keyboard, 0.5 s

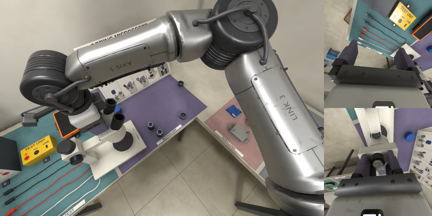R -188 335 159, 0 100 0, -55 0 83, 46. L -542 322 13, 0 100 0, 52 0 85, 94. Base. Camera 576, 0 85 52, 100 0 0

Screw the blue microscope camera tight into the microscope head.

R> r18 w1
